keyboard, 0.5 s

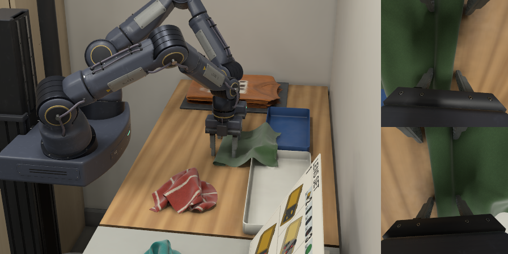R 94 878 1739, 0 100 -1, 98 0 -20, 56. L 119 880 1870, 1 100 0, -98 1 20, 56. Base. Camera 893, -1 41 91, 100 1 0

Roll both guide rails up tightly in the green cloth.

R> x42 L> x40
